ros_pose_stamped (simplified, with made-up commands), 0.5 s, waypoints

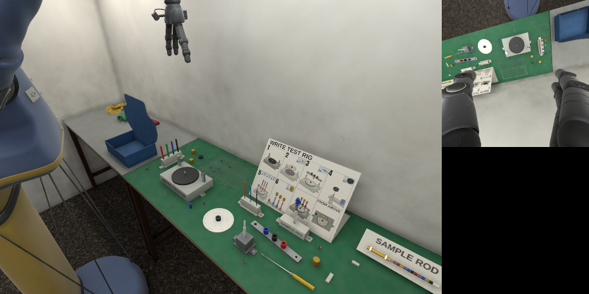R 693 -67 1470, 0 0 -100, 0 100 0, 152, tips 0 -92 177, 15 90 178, -15 90 178. Base. Camera 366 -1076 1653, 37 77 -52, 88 -46 -5
pose: {position: {x: 0.6934, y: -0.0668, z: 1.4700}, orientation: {x: 0.000, y: -1.000, z: -0.002, w: 0.002}}
gripper: {position: 0.1523}
thumb: {thumb_x: 0.0000, thumb_y: -0.0918, thumb_z: 0.1767}
index: {index_x: 0.0152, index_y: 0.0901, index_z: 0.1782}
middle: {middle_x: -0.0152, middle_y: 0.0901, middle_z: 0.1782}
base: {forward: 0.0000, left: 0.0000, turn_left: 0.000}

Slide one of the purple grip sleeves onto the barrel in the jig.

pose: {position: {x: 0.6929, y: -0.0636, z: 1.4706}, orientation: {x: 0.000, y: -1.000, z: -0.002, w: 0.002}}
base: {forward: 0.0271, left: -0.0683, turn_left: 0.147}
